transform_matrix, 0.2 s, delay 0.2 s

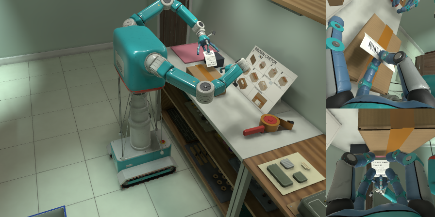R 466 -326 184, 7 74 -67, -66 54 52, 29, tips 0 -21 123, 21 0 123, 0 21 123, -21 0 123. L 487 -75 214, -6 -88 -48, -4 -48 88, 0, tips 0 4 122, 76 0 122, 0 -4 122, -75 0 122. Base. Camera -514 -1600 1112, 32 72 -61, 92 -39 2
right matrix: -0.747 -0.662 0.066 0.466 -0.411 0.537 0.737 -0.326 -0.523 0.523 -0.673 0.184; gripper: 0.029; thumb: 0.000 -0.021 0.123; index: 0.021 0.000 0.123; middle: 0.000 0.021 0.123; ring: -0.021 0.000 0.123
left matrix: 0.997 -0.041 -0.060 0.487 -0.072 -0.476 -0.877 -0.075 0.007 0.879 -0.478 0.214; gripper: 0.000; thumb: 0.000 0.004 0.122; index: 0.076 0.000 0.122; middle: 0.000 -0.004 0.122; ring: -0.075 0.000 0.122
base: 0.000 0.000 0.000

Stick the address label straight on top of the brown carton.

right matrix: -0.747 -0.662 0.066 0.467 -0.410 0.537 0.737 -0.307 -0.523 0.523 -0.673 0.180; gripper: 0.030; middle: 0.000 0.022 0.123; ring: -0.022 0.000 0.124
left matrix: 0.997 -0.045 -0.059 0.482 -0.073 -0.493 -0.867 -0.141 0.010 0.869 -0.495 0.190; thumb: 0.000 -0.009 0.114; middle: 0.000 0.012 0.112
